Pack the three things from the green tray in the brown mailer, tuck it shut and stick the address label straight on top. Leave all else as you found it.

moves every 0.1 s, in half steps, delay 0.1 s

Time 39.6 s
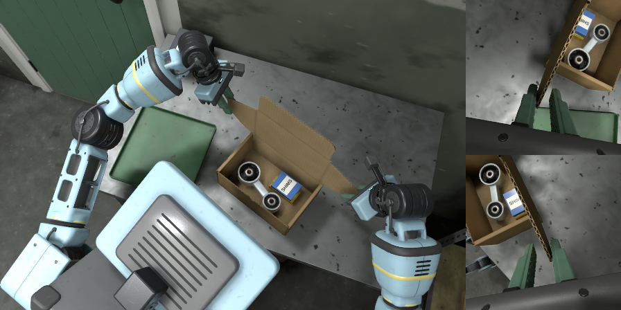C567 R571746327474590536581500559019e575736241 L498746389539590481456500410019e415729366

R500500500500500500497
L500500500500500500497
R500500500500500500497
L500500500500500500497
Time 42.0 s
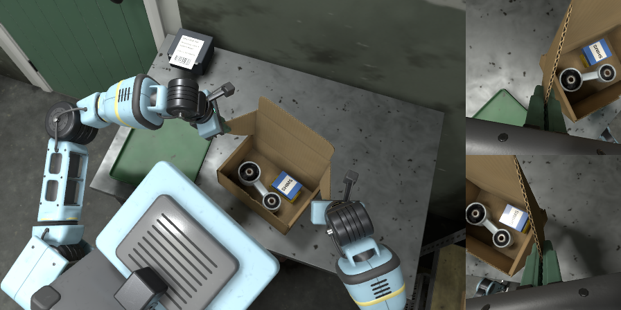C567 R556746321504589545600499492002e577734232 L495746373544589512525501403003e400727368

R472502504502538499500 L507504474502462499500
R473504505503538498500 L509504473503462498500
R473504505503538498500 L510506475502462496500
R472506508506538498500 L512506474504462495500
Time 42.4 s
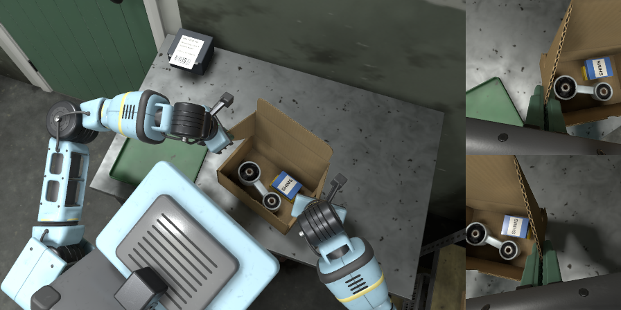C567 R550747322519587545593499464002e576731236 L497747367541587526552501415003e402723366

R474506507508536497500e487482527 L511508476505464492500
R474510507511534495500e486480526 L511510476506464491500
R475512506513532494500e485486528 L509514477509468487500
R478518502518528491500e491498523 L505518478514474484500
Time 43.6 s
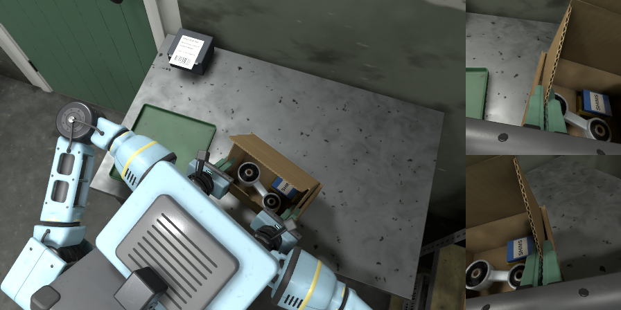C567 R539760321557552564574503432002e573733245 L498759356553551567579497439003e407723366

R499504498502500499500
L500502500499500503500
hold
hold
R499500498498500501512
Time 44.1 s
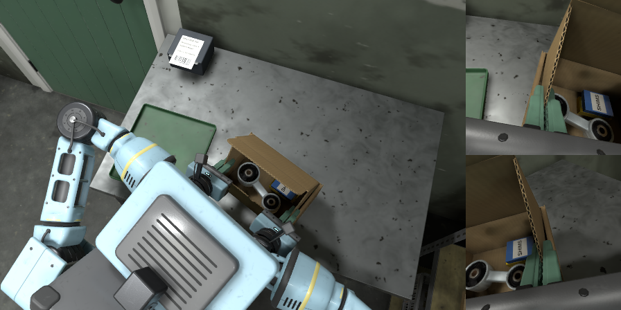C567 R539760321558550565574503433002e573734245 L497760356554549568579497439003e408724366

hold
hold
hold
R500498500500500500520
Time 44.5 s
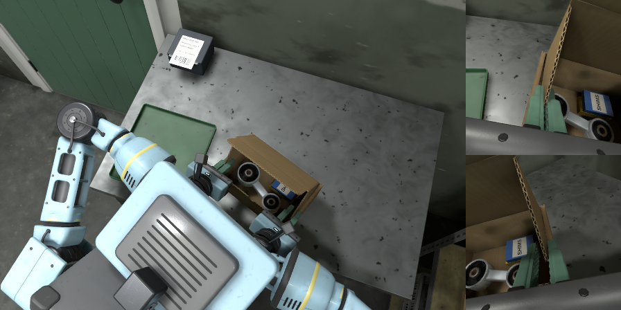C567 R539760320557550565574502433014e573734245 L497760356554549568579497439003e408724366

R497486499499496498500
R497472495496488498540
R499452484491480496536e512468452
R506440472487472494500
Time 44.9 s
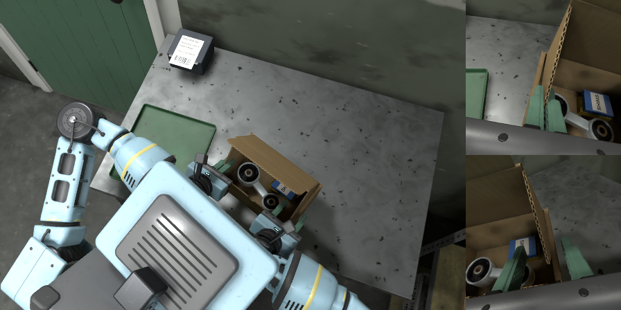C567 R538756320554551567578500437056e574732243 L497760356554549568579497439003e408724366

R523440462486468492500
R541450453486466492500
R552458448484466494500
R557460448483464492500
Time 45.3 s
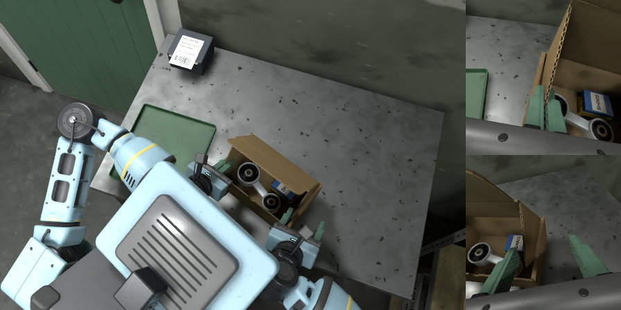C567 R544744311540556572590490458070e578728223 L497760356554549568579497439003e407725366

R549452462483464492500
R537440479485464491500e495496447
R513430506485464491500e493474497
R494424525485466491500
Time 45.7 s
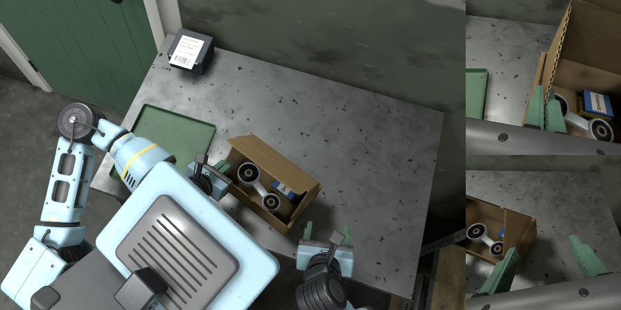C567 R554733304524563574597481484070e578730204 L497760356554550568579497439003e407724366

R477424538483466492500
R466428547483464492500
R460434553485464491500
R458438557485466491500
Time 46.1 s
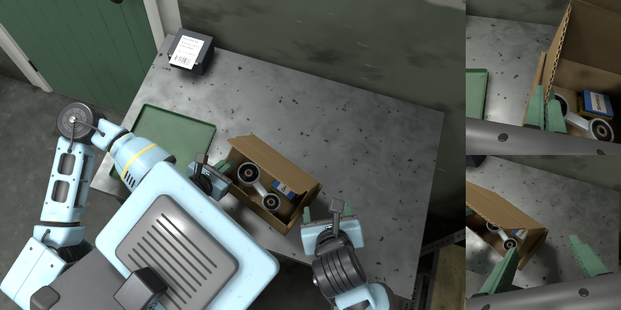C567 R548717312509571570596475513070e576721216 L497760356554550568579497439003e408724366

R456446561486466492500
R453454568486466492500e457452586
R453472572486466492500
R452488573485466491500
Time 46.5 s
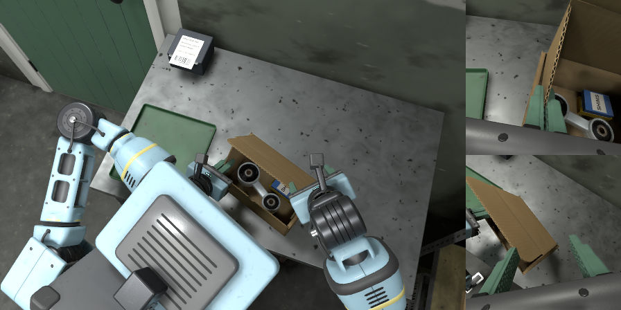C567 R538706326496578562587473540070e569711235 L497760356554550568579497439003e408724366

R454510574485466491500
R456528573486466492500
R460542563485468495500
R462546548485472495500
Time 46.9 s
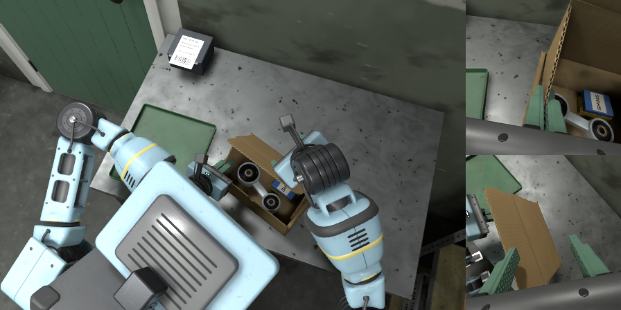C567 R528709341486586550572474564070e558707253 L497760356554550568579497439003e408724366

R464548522487480499500
R468548499489490505500
R471552480489496509500
R476552473488498510500
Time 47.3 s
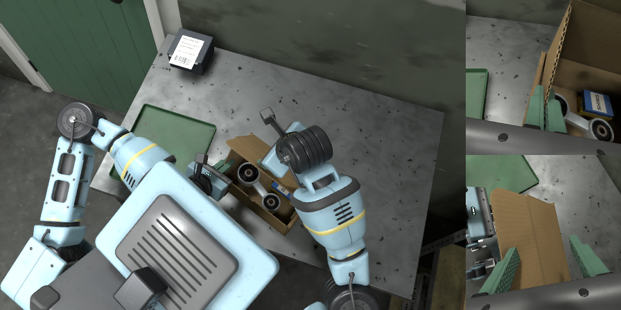C567 R521719345480590539564482575070e554711262 L497760356554549568579497439003e408724366

R481560477488500510500
R488564484488500510500
R496566493488500510500
R502566503486500511500
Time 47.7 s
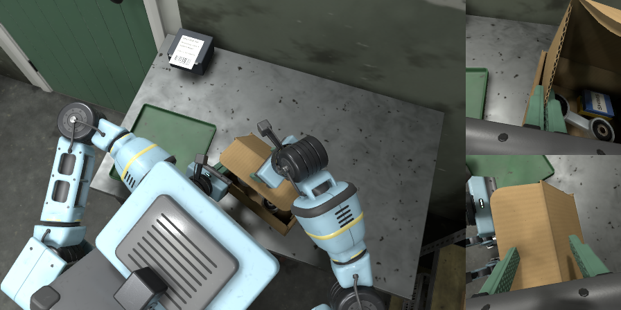C567 R517731341472591531564493576070e559718262 L497760356554549568579497439003e408725366

R509562511486500511500
R515554516488500510500
R516542518488500507500
R516530518492502505500 L500500500
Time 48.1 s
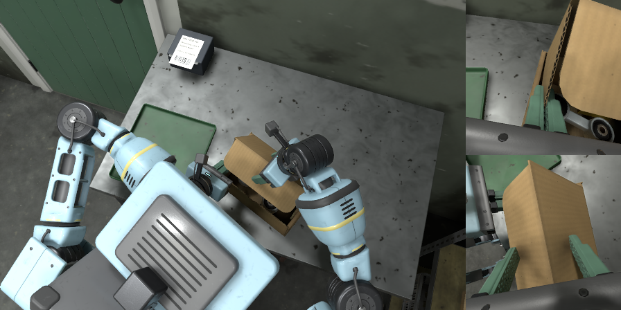C567 R519742343465591522564506577071e560725264 L497760356554550568579497439003e408725366

R511522514495502503500
R507512507
R505506504
hold
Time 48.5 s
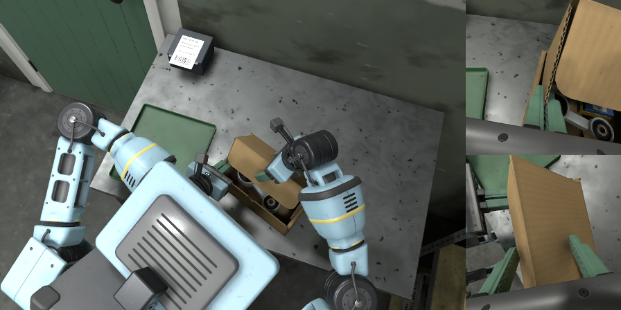C567 R521745345462591519564511576071e559727266 L497760356554550568579497439003e408724366

hold
hold
L500500500500500500512
hold
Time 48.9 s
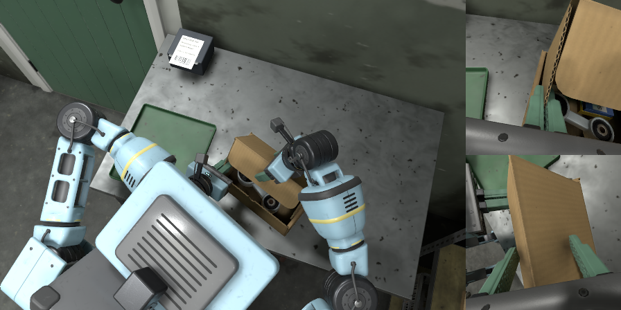C567 R521745345462591519564511576071e559728267 L497760356554550568579497439005e408724366

hold
hold
L498500497499500503508
L491498489494500506500
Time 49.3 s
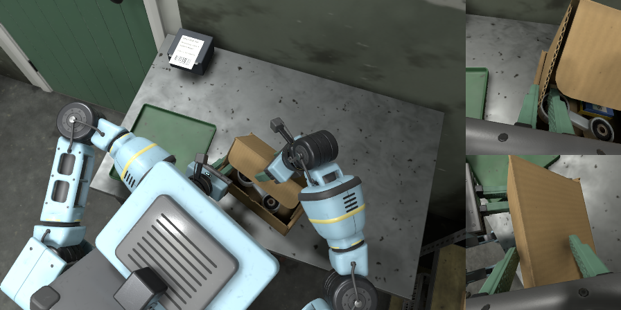C567 R521745345462591519564511576071e559728267 L497760356554550567579497439021e407725366

L482490478488500510500
R503506501 L472482470485500517500
R501510497506500494500 L470466474488504519500
R500516496511498491500e514500481 L473446487498510520500e474458488
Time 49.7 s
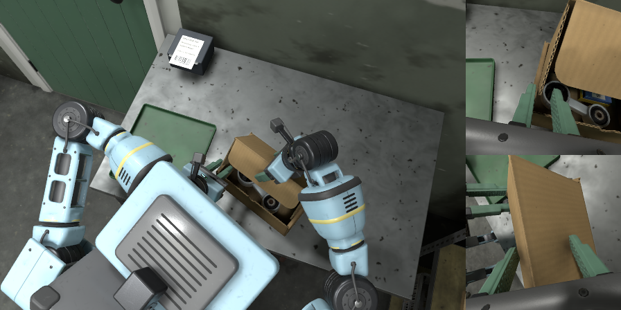C567 R521746345463591519564510576071e559728266 L493757351549561563579499439023e406722365

R496520493512498490497 L474438512509516518528e456462490
R495524492513500487509 L470440538520522516500
R494526490515500486500 L464458563524524516500
R494526490516500485500 L455478583526524514500
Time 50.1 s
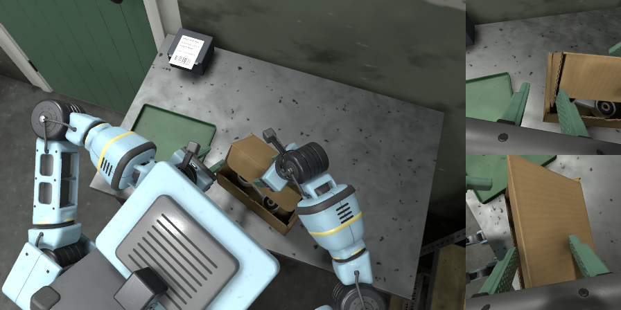C567 R520749343470591528564497577070e562728262 L486745355550561562569515430045e397715364

R494526490515500486500 L452496592527524513500
R494526490516500488500 L450506593528526515500e398542496
R493528488511500491500 L452512592528526515500e398540489
R493530488504500495500 L453514591527526513500
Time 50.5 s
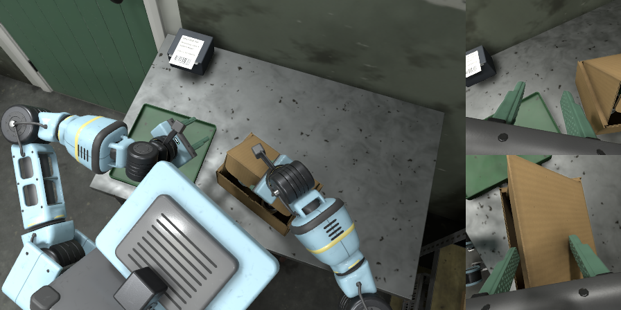C567 R518754341480589540562480576070e566729257 L476744374555554564553537424051e376722364

R493528488495500503500 L452518589526524514500
R491526486484500512500 L451522590526524514500
R493524488474502519500 L452522589527524513500
R493524488470502524500 L453522591528526515500
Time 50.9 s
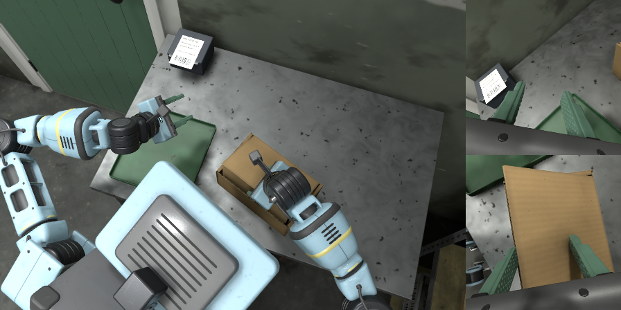C567 R516758339476590536563486577071e567732256 L465748394561547564534556425051e358732360

R495526492470500524500 L455522590527526513500
R496524493473500522500 L457524589527526513500
R497520495479500516500 L457526589528524515500e471514480
R498516497488500510500 L458526588528524515500
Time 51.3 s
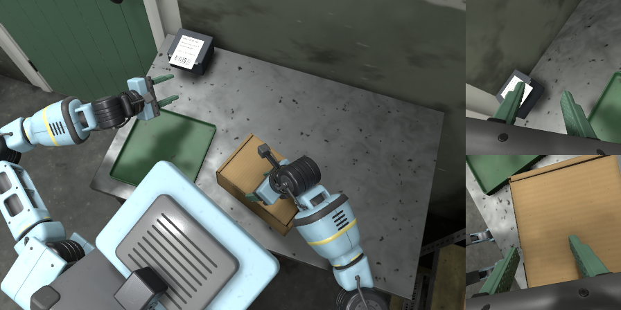C567 R515763338463591519563510577070e566736260 L455753413568541561514574434051e347740355

R499508498492500505500 L467524582526524512500
R499500498 L476530574522522512500
R499488498496500500460 L485532566522520512500
R511466498500500500460 L499534558522518512500
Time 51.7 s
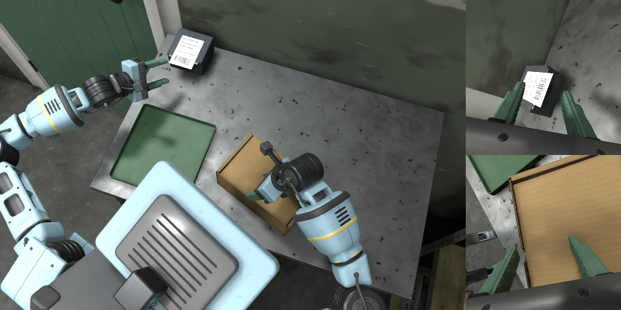C567 R515762338460590515563515577067e565737261 L449759430574538556497585447051e346741354

R531446500505502497468 L511536547521518510500
R561444499508502495500 L515530531516514506500
R584456499509500492500 L512518516509508504500
R593472498511500491500e515484472 L508506505
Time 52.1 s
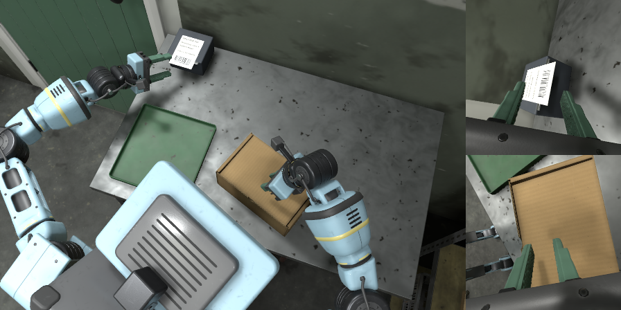C567 R524752337463591519563510577028e565732259 L450766439577535553486590460051e351743358

R586484498509500492500e513486473
R560492498506500494500 Le501496502
R533496500
R513498501 L500498500
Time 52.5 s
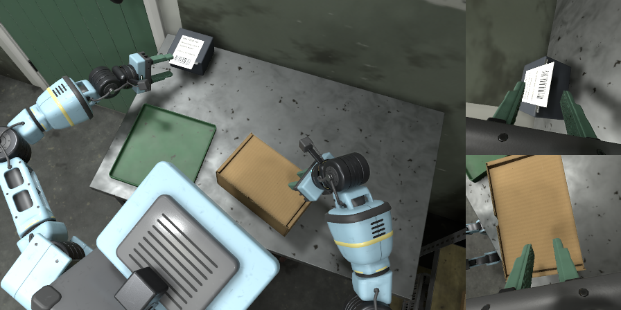C567 R539749337467591524564502577028e568730254 L451766440577535553486591461051e352744359

hold
hold
hold
L505502504
L514504510
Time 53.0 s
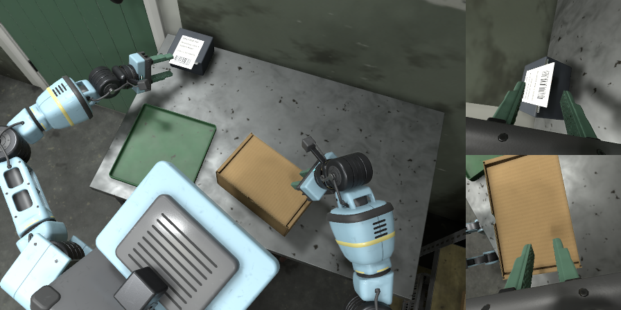C567 R540749337467591524564502577028e568729254 L451766440577535553486591460051e352743359

L521506515
L526508519
L523510518
L520508513
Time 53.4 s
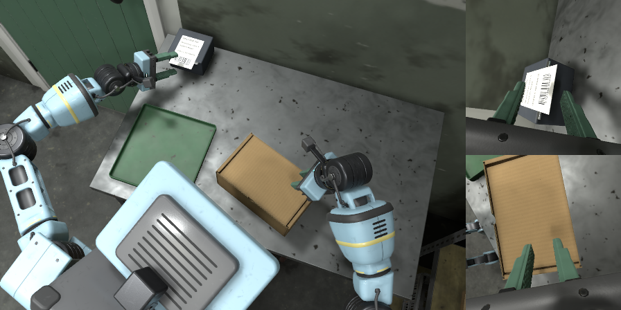C567 R540749337467591524564502577028e568729254 L455767443577535552486591460051e357744361

L513508509
L508502505
hold
hold
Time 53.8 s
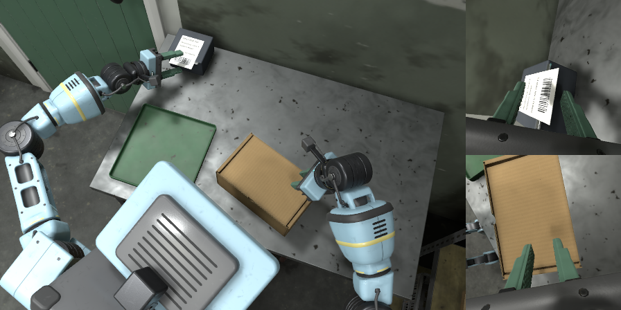C567 R540749337467591524564502577028e568729254 L458769445577535553486591460051e360744363

L500500500500500500460
L500502500500500500460
L500502500500500500460
L500500500500500500471
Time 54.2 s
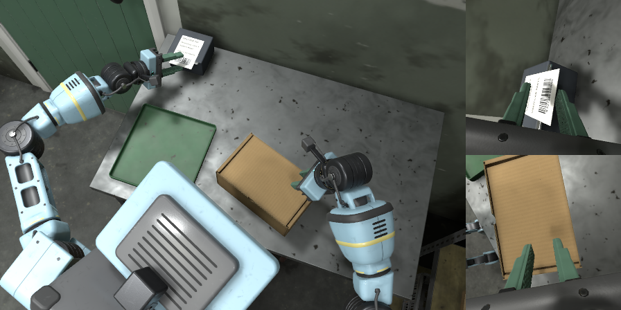C567 R540749337467591524564502577028e568729254 L458769445577535553486591460029e360744363

hold
hold
hold
hold
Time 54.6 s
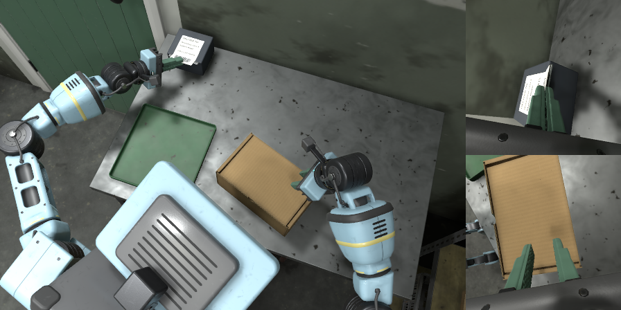C567 R540749337467591524564502577028e568729254 L458768445577535553486591461000e360744363

hold
hold
hold
hold
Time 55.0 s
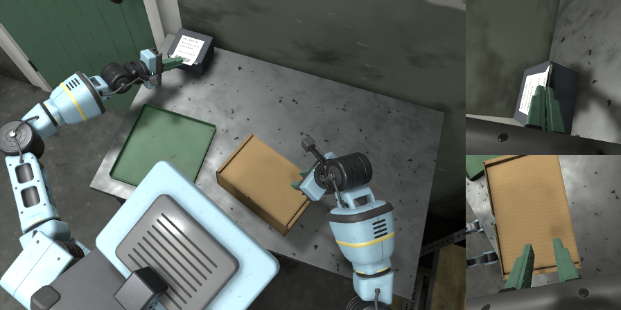C567 R540749337467591524564502577028e568729254 L458768445578535553486591461000e360744363

L499496498
L499486498
L499464498
L502442496500504500500
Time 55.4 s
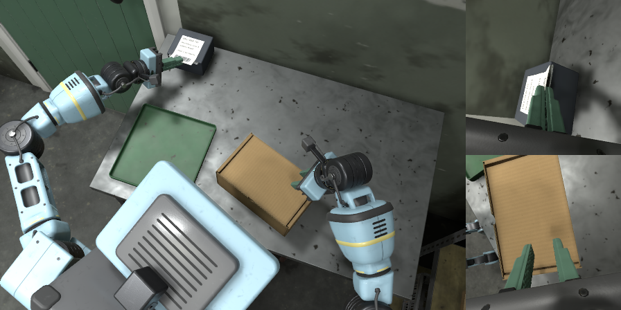C567 R540749337467591524564502577028e568729254 L458767445577535553486591460000e360744363

L509426485500506500500
L519420469500508500500e500466496
L531426445500508500500
L543446423500508500500
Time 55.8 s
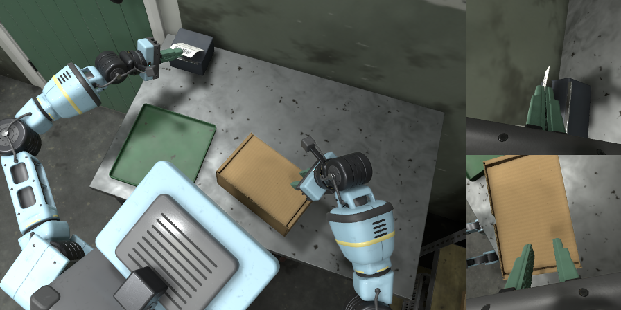C567 R540749337467591524564502577028e568729254 L461751440580535549484591461000e360739362

L550466411500508500500
L553478405500508500500
L556484401500510500500
L556490398500510500500e509478499
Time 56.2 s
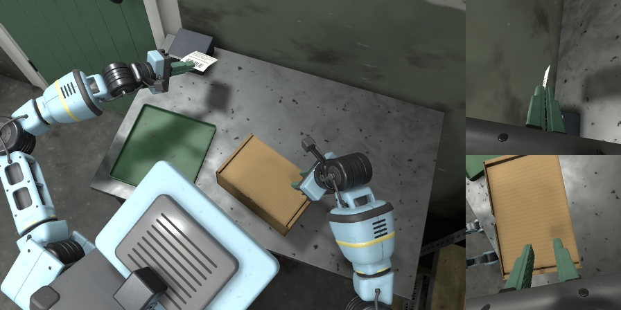C567 R540749337467591524564502577028e568729253 L472744420583535544481591462000e359734361

L557492400500508500500
L557494400498508501500
L557496400498510501500
L556500398500510500500
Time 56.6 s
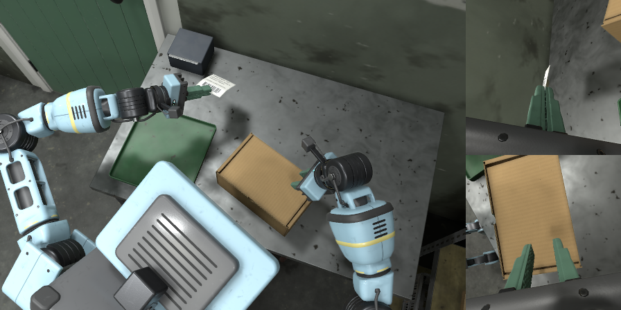C567 R540749337467591524564502577028e568729254 L484742399585536538478591464000e362730361

L556500398500508500500e538486511
L557502400499508498500e548484512
L557502400499510498500e555486512
L556504401500510500500e560486512
